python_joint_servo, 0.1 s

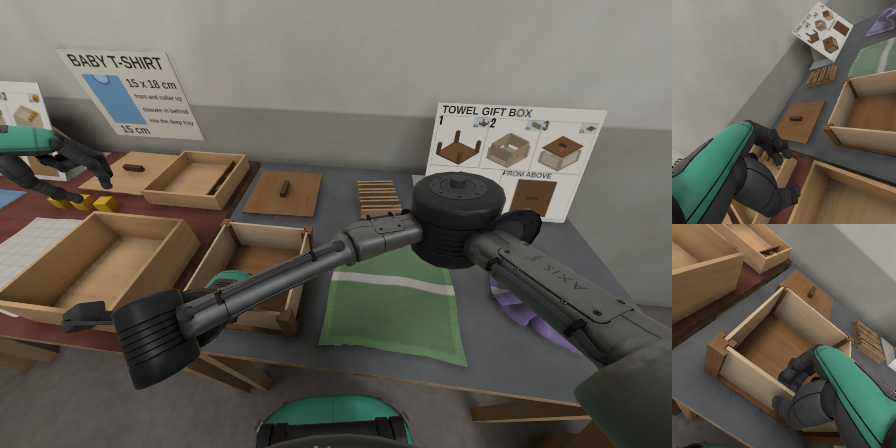R joints 85 -7 -98 107 45 -102 120, 307 173 72, -4 8 -100, 99 -9 -5, 3, tips 16 39 123, 22 57 124, 4 56 121, -10 40 66, -21 39 59. L joints 30 53 20 93 89 -99 -42, 472 417 236, 13 -16 -98, -64 74 -21, 32, tips 15 -23 124, 24 -71 126, 6 -70 125, -10 -40 66, -21 -39 59. Torso joints 238. Base. Head -3 40. Camera 141 -4 488, 67 -3 -74, -4 -100 1
right.servo_j([1.480, -0.126, -1.707, 1.870, 0.779, -1.781, 2.088])
right.gripper.move(0.003)
right.move_thumb(0.016, 0.039, 0.123)
right.move_index(0.022, 0.057, 0.124)
right.move_middle(0.004, 0.056, 0.121)
right.move_ring(-0.010, 0.040, 0.066)
right.move_little(-0.021, 0.039, 0.059)
left.servo_j([0.528, 0.920, 0.345, 1.626, 1.558, -1.722, -0.741])
left.gripper.move(0.032)
left.move_thumb(0.015, -0.023, 0.124)
left.move_index(0.024, -0.071, 0.126)
left.move_middle(0.006, -0.070, 0.125)
left.move_ring(-0.010, -0.040, 0.066)
left.move_little(-0.021, -0.039, 0.059)
torso.move(0.238)
base.move(0.000, 0.000, 0.000)
head.move(-0.045, 0.700)

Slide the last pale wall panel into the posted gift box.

right.servo_j([1.461, -0.125, -1.701, 1.869, 0.762, -1.789, 2.077])
right.gripper.move(0.000)
right.move_thumb(0.016, 0.043, 0.122)
right.move_index(0.022, 0.055, 0.123)
right.move_middle(0.004, 0.054, 0.120)
right.move_little(-0.021, 0.039, 0.060)
left.servo_j([0.527, 0.920, 0.344, 1.625, 1.557, -1.722, -0.743])
left.gripper.move(0.033)
left.move_index(0.024, -0.070, 0.125)
left.move_ring(-0.010, -0.041, 0.066)
left.move_little(-0.021, -0.039, 0.060)
